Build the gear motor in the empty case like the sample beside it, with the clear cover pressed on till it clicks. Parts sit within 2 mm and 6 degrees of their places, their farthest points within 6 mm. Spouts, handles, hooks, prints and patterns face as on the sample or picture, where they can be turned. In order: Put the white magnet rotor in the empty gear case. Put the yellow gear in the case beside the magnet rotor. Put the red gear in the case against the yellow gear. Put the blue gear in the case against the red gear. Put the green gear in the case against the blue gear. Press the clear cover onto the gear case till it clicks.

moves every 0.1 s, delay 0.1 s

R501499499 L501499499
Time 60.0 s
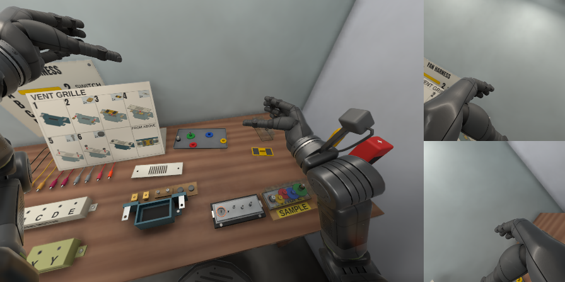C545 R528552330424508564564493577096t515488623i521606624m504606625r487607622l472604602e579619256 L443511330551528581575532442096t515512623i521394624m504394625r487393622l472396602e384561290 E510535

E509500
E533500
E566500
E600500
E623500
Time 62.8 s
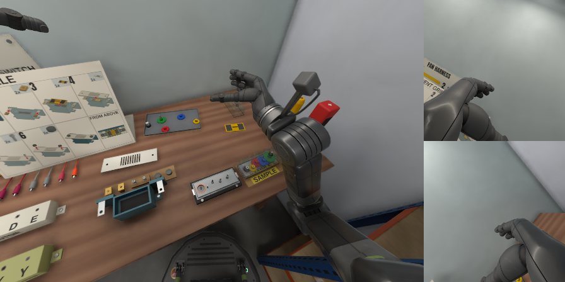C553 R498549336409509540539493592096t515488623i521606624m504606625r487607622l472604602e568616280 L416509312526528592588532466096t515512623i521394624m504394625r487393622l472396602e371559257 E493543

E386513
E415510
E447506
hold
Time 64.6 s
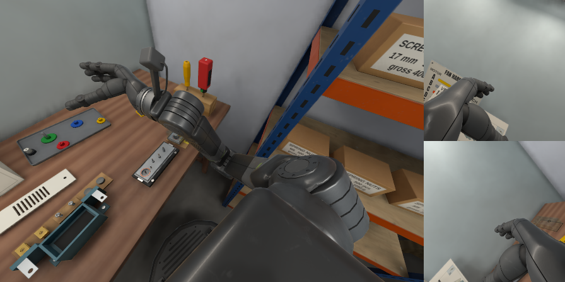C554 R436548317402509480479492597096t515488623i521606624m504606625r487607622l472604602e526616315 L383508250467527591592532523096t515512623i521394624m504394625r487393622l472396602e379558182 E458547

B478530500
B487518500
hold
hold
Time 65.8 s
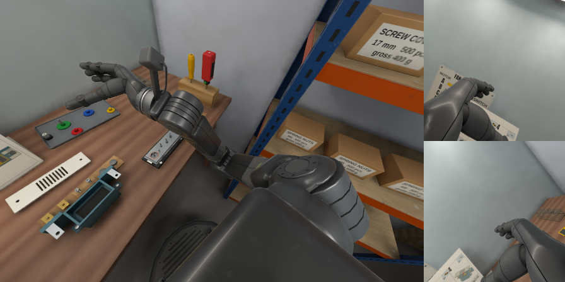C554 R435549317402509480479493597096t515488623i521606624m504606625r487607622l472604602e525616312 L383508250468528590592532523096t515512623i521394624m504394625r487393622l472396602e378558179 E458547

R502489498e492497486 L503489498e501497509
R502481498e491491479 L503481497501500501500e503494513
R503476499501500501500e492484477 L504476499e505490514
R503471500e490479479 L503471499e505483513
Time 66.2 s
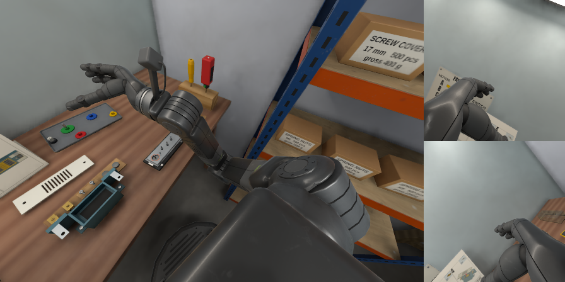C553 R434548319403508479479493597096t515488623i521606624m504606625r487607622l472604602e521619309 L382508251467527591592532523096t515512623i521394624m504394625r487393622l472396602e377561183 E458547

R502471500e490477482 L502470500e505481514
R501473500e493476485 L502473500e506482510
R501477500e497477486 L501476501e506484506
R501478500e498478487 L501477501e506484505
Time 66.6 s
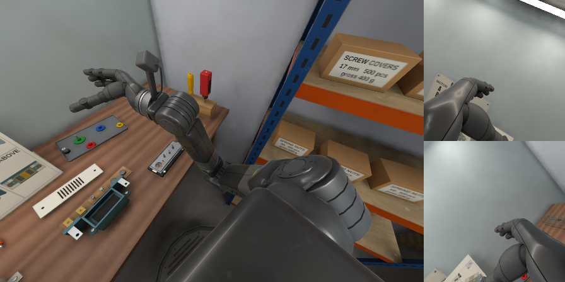C552 R430548322403508479478492597096t515488623i521606624m504606625r487607622l472604602e513620306 L379507255467527591592532524096t515512623i521394624m504394625r487393622l472396602e375565192 E458547

R501479500e499479488 L501478501e506485505
R501478501e498478489 L502478501e506484505
R501479501e499478489 L502479501e506485505
R501479501e498478489 L501479501e506485505
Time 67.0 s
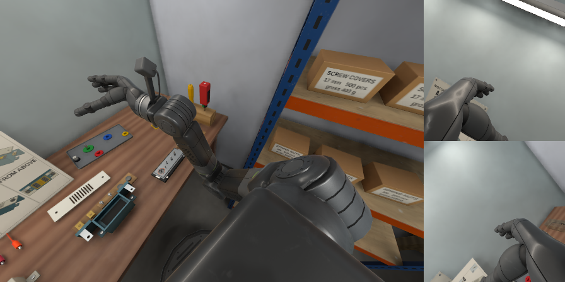C550 R427549326403508479478492597096t515488623i521606624m504606625r487607622l472604602e510621305 L376508258467527591592532524096t515512623i521394624m504394625r487393622l472396602e375568196 E458547

R501479501e498478489 L501478501e506485506
R501479501e497478489 L501478501e505484508
R501478501499500500500e496478490 L501478501e505484509
R501480501e497479489 L501480501e506486509
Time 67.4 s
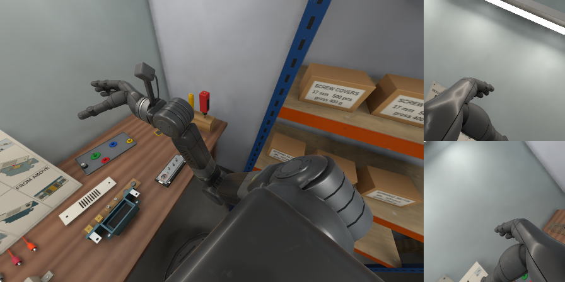C549 R425550328403508479478492597096t515488623i521606624m504606625r487607622l472604602e507622303 L373509260467527591592532524096t515512623i521394624m504394625r487393622l472396602e375571201 E458547

R501481500e497479488 L501480501499500500500e506487511
R501483500e498480486 L501482501e507489512
R501487501e498484485 L501487501e508495513
Re497491487 L501494501e507501512
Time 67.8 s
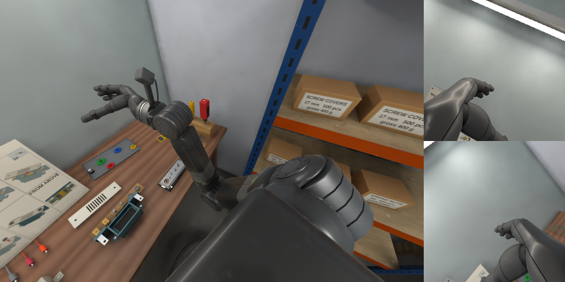C548 R423552330403508479478492597096t515488623i521606624m504606625r487607622l472604602e504623300 L372511262467528590592532523096t515512623i521394624m504394625r487393622l472396602e376575207 E458547

Le504503509
hold
hold
hold
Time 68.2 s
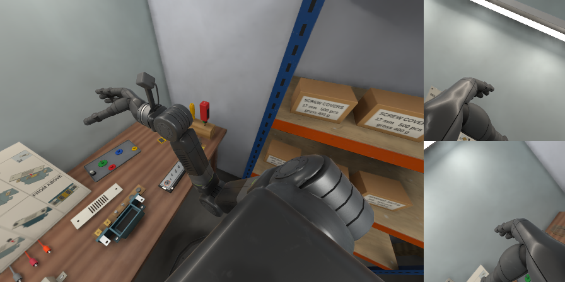C548 R423553330403508479478493597096t515488623i521606624m504606625r487607622l472604602e504623297 L371513263467528590592532523096t515512623i521394624m504394625r487393622l472396602e377577210 E458547

R502498500
B500500503
B501500513
B502501528
B503501542
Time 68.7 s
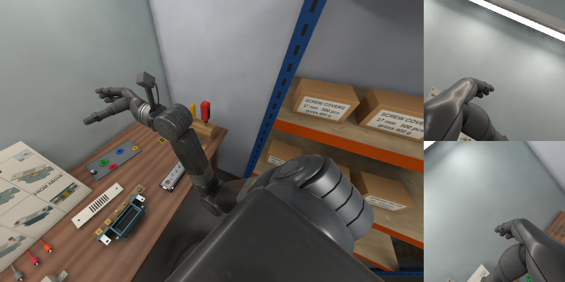C548 R423553330403508479478493597096t515488623i521606624m504606625r487607622l472604602e504623297 L371512263467528590592532523096t515512623i521394624m504394625r487393622l472396602e377577211 E458547

R500499500500500499500 B503502554
B504502563
B504502571
B505502576
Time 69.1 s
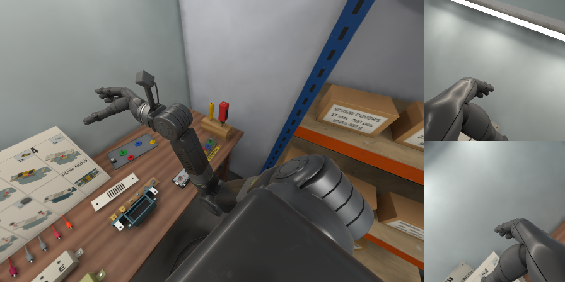C548 R423553330403509479478493597096t515488623i521606624m504606625r487607622l472604602e503623297 L371512263467528590592532524096t515512623i521394624m504394625r487393622l472396602e377577210 E458547

B505502576
B504502574
B504502568
B504502560
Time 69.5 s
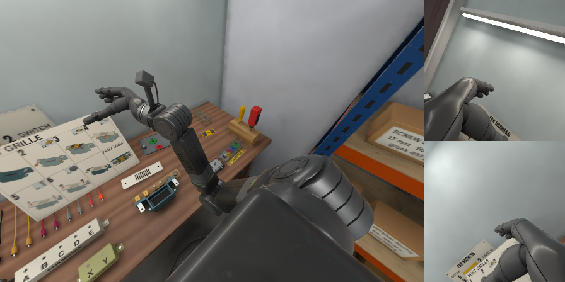C548 R423553330403509479478493597096t515488623i521606624m504606625r487607622l472604602e504623297 L371512263467528590592532523096t515512623i521394624m504394625r487393622l472396602e377577210 E458547

B503502550
B502501538
B501500523
B501500509
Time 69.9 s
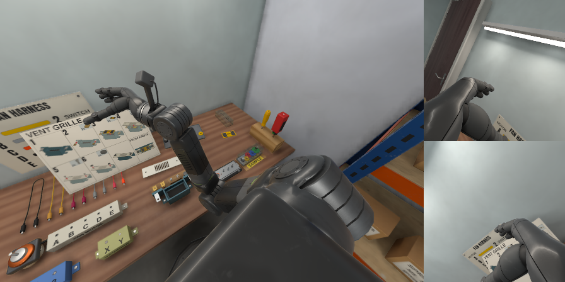C548 R423553330403509479478493597096t515488623i521606624m504606625r487607622l472604602e504623297 L371512263467528590592532523096t515512623i521394624m504394625r487393622l472396602e378577211 E458547

R503499501
hold
hold
hold
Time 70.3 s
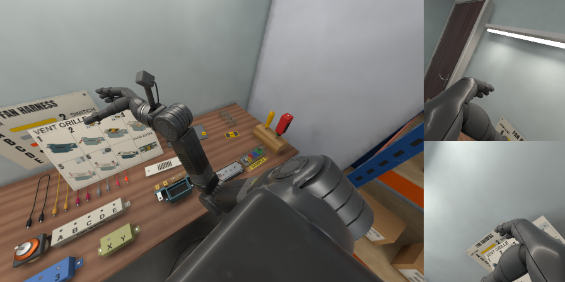C548 R423553330403509479478493597096t515488623i521606624m504606625r487607622l472604602e503623297 L371512263467528590592532523096t515512623i521394624m504394625r487393622l472396602e377577211 E458547

hold
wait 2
Ri499500500m500491500r500498500
Ri497500500m500470494r500475500l501490505
Ri495500500m501447474r501445484l504460505
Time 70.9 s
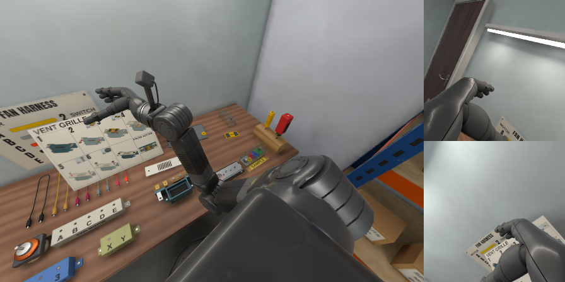C548 R423553330403509479478493597096t515488623i521606624m504604625r487606622l472604602e503623297 L371512263467528590592532524096t515512623i521394624m504394625r487393622l472396602e377577211 E458547

Ri495500500m502449453r502441459l507438483
Rm502470457r502462446l506448457
Rr501487462l503476456
Rr501499484l500498475
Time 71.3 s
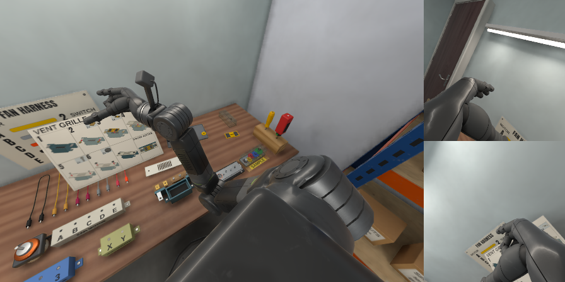C548 R423553330403509479478493597072t515488623i515605624m506545582r489541583l478541587e503623297 L371512263467528590592532524096t515512623i521394624m504394625r487393622l472396602e377577211 E458547

Rm500500498l500501491
Rr500500499l500501497
Rr500500499
Rl501500499
Ri500498501
R505506505500500499500t500506502i500488502e511502509
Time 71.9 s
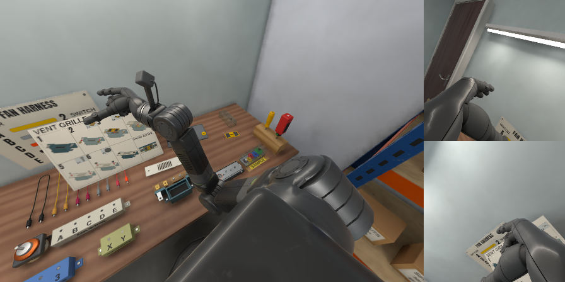C548 R423553330403509479478493597072t515488623i515605624m506544574r490540566l478539561e503623297 L371512263467528590592532524096t515512623i521394624m504394625r487393622l472396602e377577211 E458547

R510516512500501496500t500511501i500483501l500500499e529503522
R516528521500502493500t500511501e550503534
R519536528501502491500t500511500i500490500e556501532
R520542532501502490500t500511500i500489500e551502521
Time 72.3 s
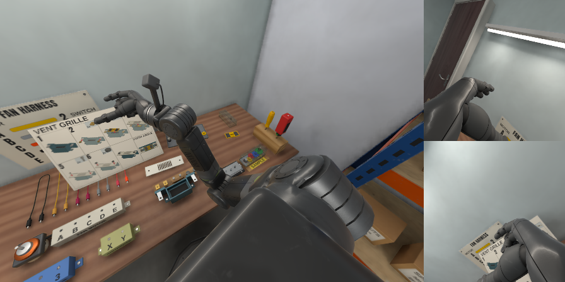C548 R426559334403514480479494598053t515498625i515589625m506544574r490540566l479539560e514623305 L371512263467528590592532524096t515512623i521394624m504394625r487393622l472396602e378577211 E458547

R520543534501502489500t500512500i500487500e543502511
R518543534500502489500t500511500i500488500
R517543534501502489500t500510500i500488500
R515544534501502489500t500510500i500489500
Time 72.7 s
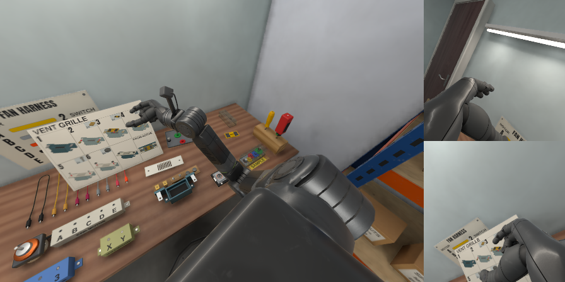C548 R433576347405527483481496598033t515511625i515575625m506544574r490540566l479539560e531624310 L371512263467528590592532523096t515512623i521394624m504394625r487393622l472396602e377577210 E458547

R515543534501502489500t500509500i500495500
R514544535500503489500t500510500i500496500
R513544536501503489500t500500499
R512545535501503489500t501514496i502483495m500500498r500500498l500500499
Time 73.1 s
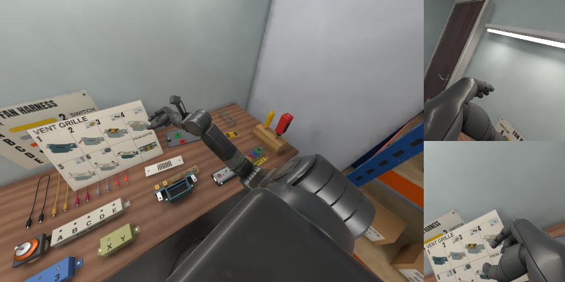C548 R439594361410541486483497599017t515522625i515566625m506544574r490540566l479539560e541623312 L371512263467528590592532523096t515512623i521394624m504394625r487393622l472396602e377577210 E458547

R511544535501502489500t500503500i500499500m500500501r500501500l501500500
R510544535500502490500m500500501r500500501l500500501
R509544535501503490500t499499502m500500501r500500501l500500501
R507545534501503490500t501514496i502487495m500500498r500500499l500500499e500493510
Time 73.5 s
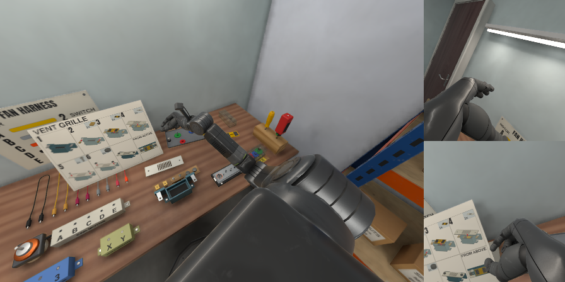C548 R443612375417554488485499599009t515528624i516561625m506544575r490540566l479539559e546621315 L371512263467528590592532523096t515512623i521394624m504394625r487393622l472396602e377577210 E458547

R505545534501503490500t500501500i500502500m500500499r500500499l500500499
R503545534501502490500
R500547532501502490500m500500501r500500501l500500501
R496541526501502492500i499503501
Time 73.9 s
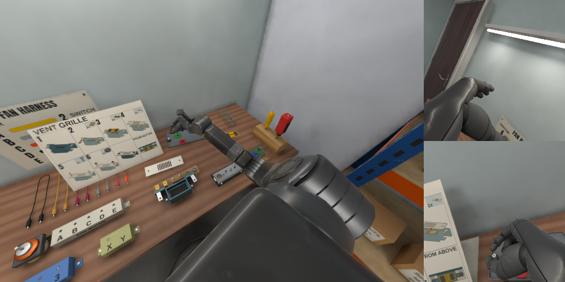C548 R446631389424565492489500599006t515532624i516562625m506544574r490540565l479539559e544618319 L371512263467528590592532523096t515512623i521394624m504394625r487393622l472396602e377577210 E458547

R494533516500502495500
R495520508
hold
R500500500
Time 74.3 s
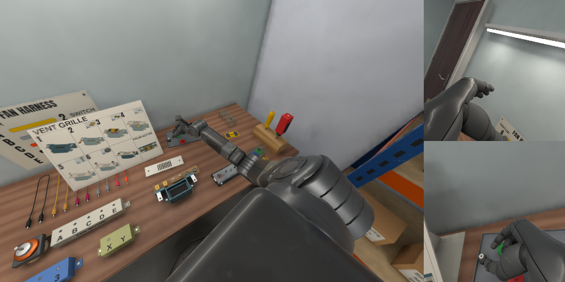C548 R444645396429571493490501600010t515529624i515565626m506544574r490540566l478539560e538617321 L371512263467528590592532523096t515512623i521394624m504394625r487393622l472396602e377577210 E458547

hold
hold
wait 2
R500498499
R501497499
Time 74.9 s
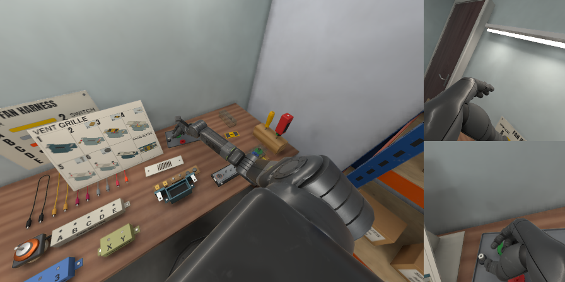C548 R444646397429571493491500600010t515529624i515565626m506544574r490540566l478539560e538617321 L371512263467528590592532523096t515512623i521394624m504394625r487393622l472396602e377577210 E458547

hold
hold
hold
R494504499
R488508499
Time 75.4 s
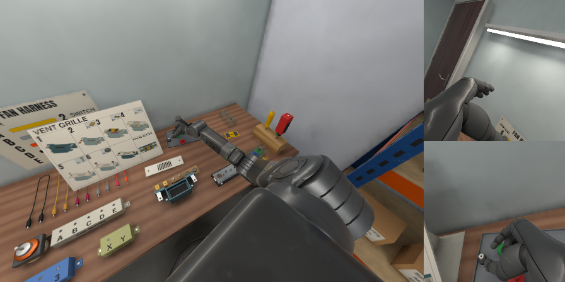C548 R444645397429570493491500600010t515529624i515565626m506544574r490540566l478539560e538617321 L371512263467528590592532523096t515512623i521394624m504394625r487393622l472396602e377577210 E458547

R483511499
R483512499
R487510499501500499500
R492509499
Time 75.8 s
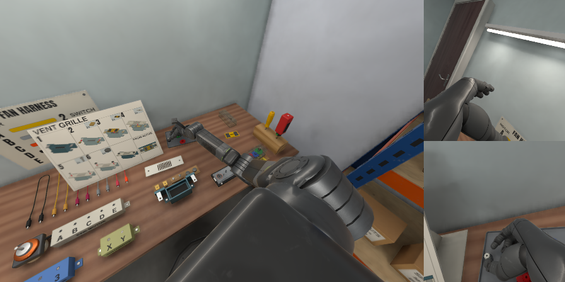C548 R439649397429570493491500600010t515529624i515565626m506544574r490540566l478539560e532617321 L371512263467528590592532523096t515512623i521394624m504394625r487393622l472396602e377577210 E458547

R497508500
R499507499
hold
R501501499
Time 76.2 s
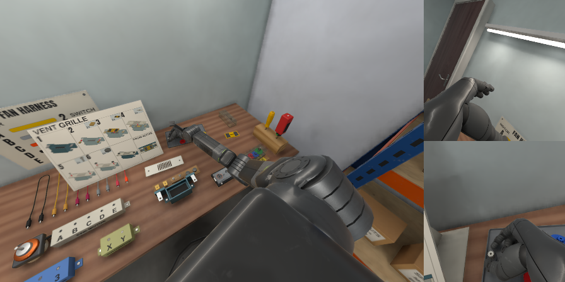C548 R436653397430571494491500600010t515529624i515565626m506544574r490540566l478539560e529617320 L371512263467528590592532523096t515512623i521394624m504394625r487393622l472396602e377577210 E458547

R501499500
hold
hold
Rt500506500i501494500
hold
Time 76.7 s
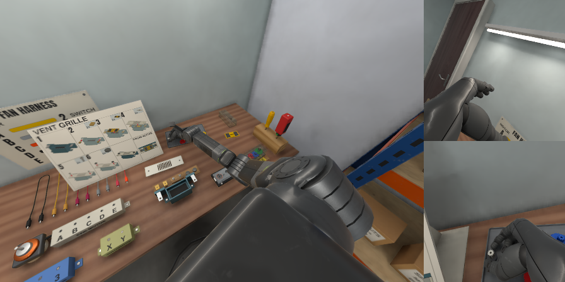C548 R436654397430571494491500600010t515529624i515565626m506544574r490540566l478539560e529617320 L371512263467528590592532523096t515512623i521394624m504394625r487393622l472396602e377577210 E458547

Ri501494500
Rt500505500i500494500
Rt500504500i500494500
Rt500501500i500498500
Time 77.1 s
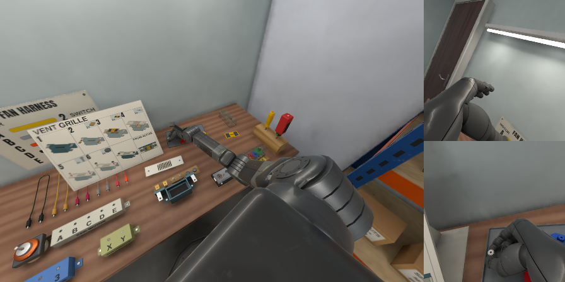C548 R436654397430571494491500600001t515535625i516558626m506544574r490540566l478539560e529617320 L371512263467528590592532523096t515512623i521394624m504394625r487393622l472396602e377577210 E458547

Rt500504498i501494497m500500499r500500499l500500499
Rt501509497i502490496m500500497r500500497l501500497
Rt501511496i502490496
Rm500500497r500500497l501501497
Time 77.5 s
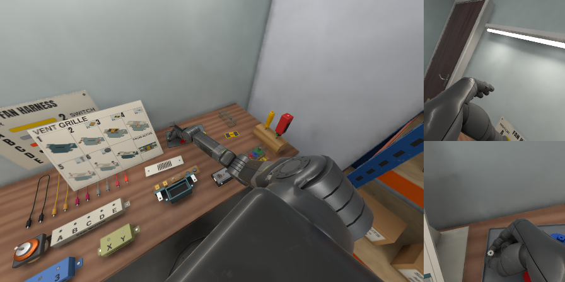C548 R436654397430571494491500600000t515535624i516556625m506544573r490540565l478539559e529617320 L371512263467528590592532523096t515512623i521394624m504394625r487393622l472396602e377577210 E458547

Rm500500497r500500497l501500497
Rm500500497r500500497l500500498
Rm500500497r500500497l500500498
R501497499
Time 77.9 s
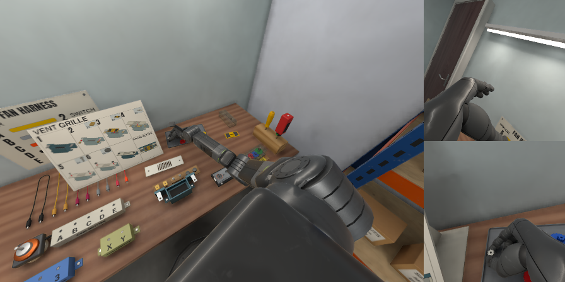C548 R436654397430571494491500600000t515536624i517556626m506544569r490540561l479539555e529617320 L371512263467528590592532523096t515512623i521394624m504394625r487393622l472396602e377577210 E458547

R501487499499500500500m500500497r500501497l500501498
R503475498498500499500
R508462492494501495500
R515457485489500491500m500500497r499501498l500501498
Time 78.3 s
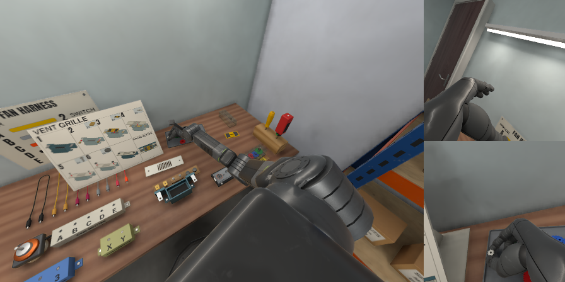C548 R437650396430571493491501600000t515536624i517556626m506544566r490541558l479540553e530617321 L371512263467528590592532523096t515512623i521394624m504394625r487393622l472396602e377577210 E458547

R525458478486498490500
R533463474486494492500e527488515
R540471471487490495500m500501499r500502499
R543477469489487499500
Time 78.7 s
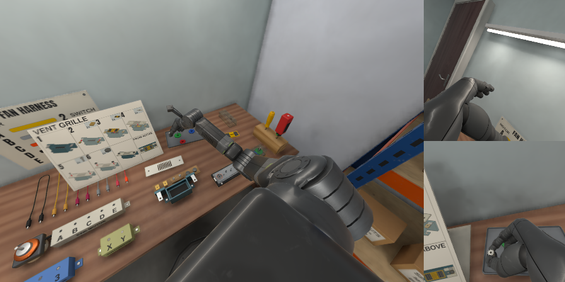C548 R445635389439577480490517598000t515536624i517556626m506544563r490541556l478541551e537614325 L371512263467528590592532523096t515512623i521394624m504394625r487393622l472396602e377577210 E458547

R546485467492484502500
R547490466495483504500
R547495466497482506500
R546498465499481508500
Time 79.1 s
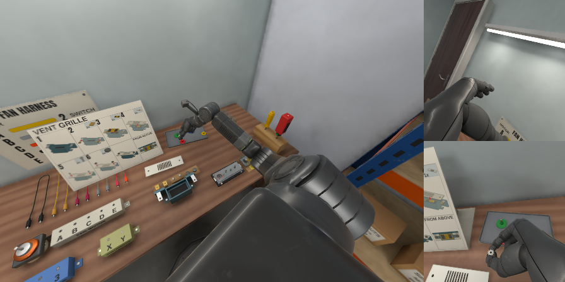C548 R462628376444573461472527592000t515536624i517556626m506545563r490543556l478541551e554612324 L371512263467528590592532523096t515512623i521394624m504394625r487393622l472396602e377577210 E458547

R546503465501480508500
R545505465502481508500
R544508464503481508500
R542511464504482509500
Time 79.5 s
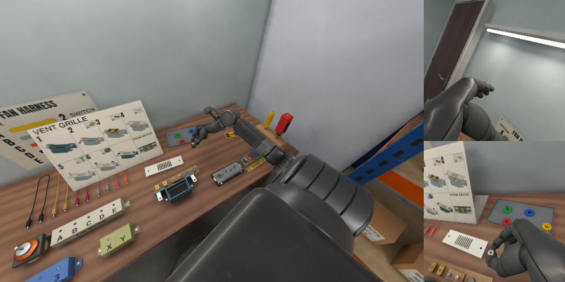C548 R480628362448568448447523582000t515536624i517556626m506545563r490543556l478541551e573611315 L371512263467528590592532523096t515512623i521394624m504394625r487393622l472396602e377577210 E458547

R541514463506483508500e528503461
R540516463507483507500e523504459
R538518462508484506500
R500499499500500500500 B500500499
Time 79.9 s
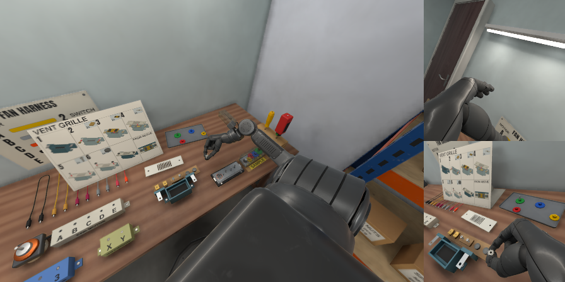C548 R495633348454567442429511570000t515536624i517556626m506545563r490543556l478541551e584612300 L371512263467528590592533523096t515512623i521394624m504394625r487393622l472396602e377577210 E458547

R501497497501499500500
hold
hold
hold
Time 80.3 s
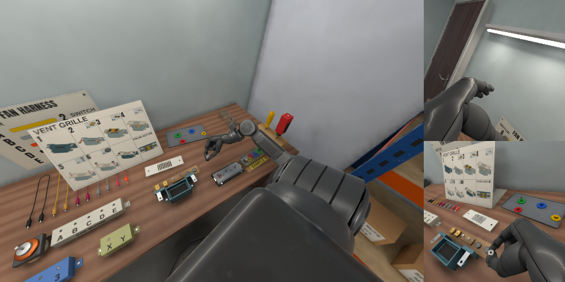C548 R495633348454567442429511569000t515536624i517556626m506545563r490543556l478541551e584612301 L371512263467528590592532523096t515512623i521394624m504394625r487393622l472396602e377577210 E458547

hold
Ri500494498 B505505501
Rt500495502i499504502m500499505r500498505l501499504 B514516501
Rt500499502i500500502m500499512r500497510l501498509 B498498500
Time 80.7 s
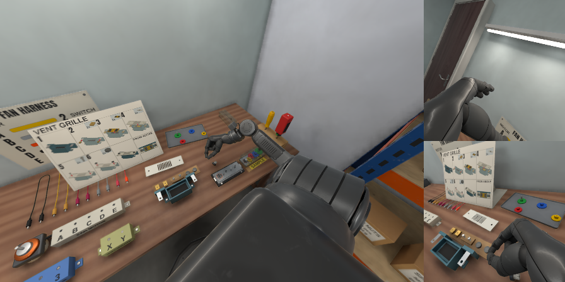C548 R494633348454567442429510569000t515540623i517551624m506545563r490543556l478541551e581612301 L371511263467527590591533524096t515512623i521394624m504394625r487393622l472396602e373577210 E458547

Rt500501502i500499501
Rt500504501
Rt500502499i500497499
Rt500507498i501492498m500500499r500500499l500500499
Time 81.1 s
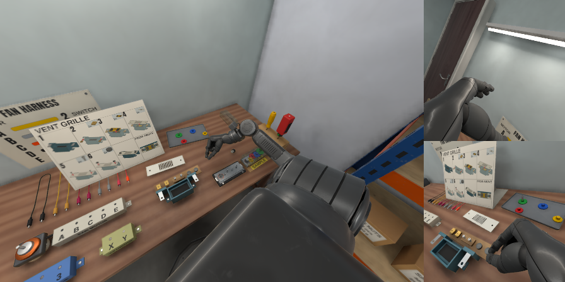C548 R496633348454567442429510569000t515539625i517552626m506544574r490540565l479539560e584612301 L372512263467527590592533523096t515512623i521394624m504394625r487393622l472396602e377577211 E458547

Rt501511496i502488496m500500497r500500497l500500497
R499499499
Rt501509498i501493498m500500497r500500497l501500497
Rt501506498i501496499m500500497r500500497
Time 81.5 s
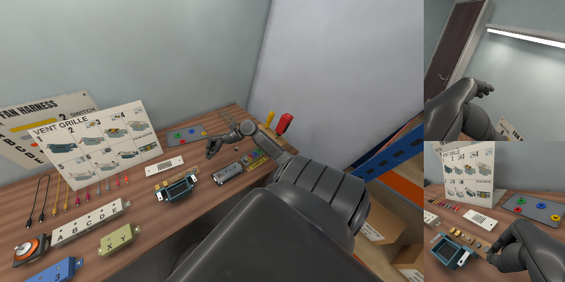C548 R495633348454567442429511569000t515540625i517550625m506544572r490540563l479539557e585612301 L371512263467528590592532523096t515512623i521394624m504394625r487393622l472396602e377577210 E458547

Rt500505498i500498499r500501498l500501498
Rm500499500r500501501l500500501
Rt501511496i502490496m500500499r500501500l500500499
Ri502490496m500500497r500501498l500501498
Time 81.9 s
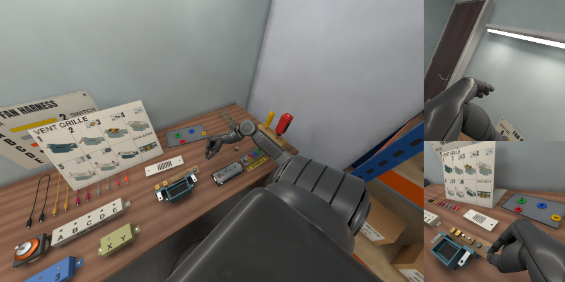C548 R495633348454568442429511569000t515541624i517551625m507543570r490541562l479540556e584612301 L371512263467528590592532524096t515512623i521394624m504394625r487393622l472396602e377577211 E458547

Rl501501498
Rm500500497r500500497l500501498
R497499501500502500500t501507497i501494498m500500499r500500499l500500499
R493499503500504500500t500498499i500503500m500500503r500500502l500500501
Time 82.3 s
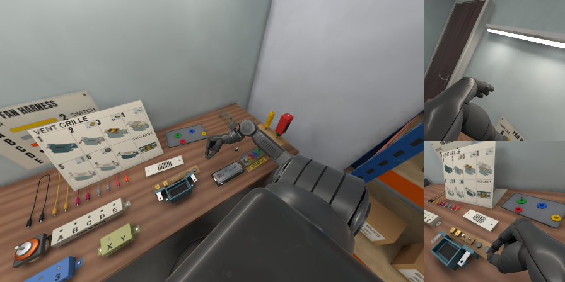C548 R495632348454568443429511570000t515541624i517551625m507544566r490541559l478541553e584612301 L371512263467528590592532524096t515512623i521394624m504394625r487393622l472396602e377577210 E458547

R488498504500506500500t500488500i499513501m500500506r500500504l501498503
R486497504500507500500t500485500i498516500m500500507r500499503l500499503
R485497504500508500500t500488500i498512500m500500505r500500502l501498503
R485497504500508500500t500495500r500500502l500499503
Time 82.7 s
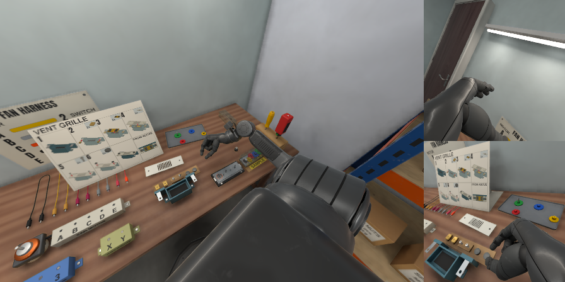C548 R490632350449567447436511576011t515528624i516566626m507544573r490541562l479539556e582613301 L371512263467528590592533524096t515512623i521394624m504394625r487393622l472396602e377577210 E458547

R486497504500508500500l500500502
R487498504500507500500r500500502
R490498503500506500500t500501500r499500502l500500501
hold
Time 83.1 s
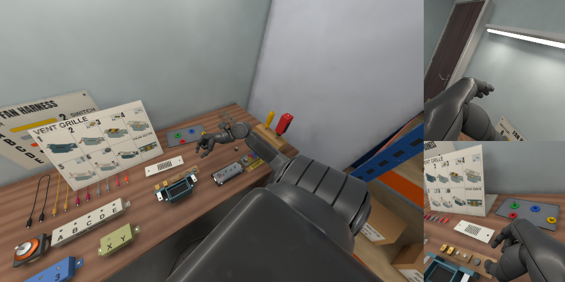C548 R485631352444567451443511581013t515527624i515567626m507544574r490541564l478539558e580614301 L371512263467528590592533524096t515512623i521394624m504394625r487393622l472396602e377577210 E458547

Rr500499501
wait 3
R500500500
Rt500501501
hold
R500500500
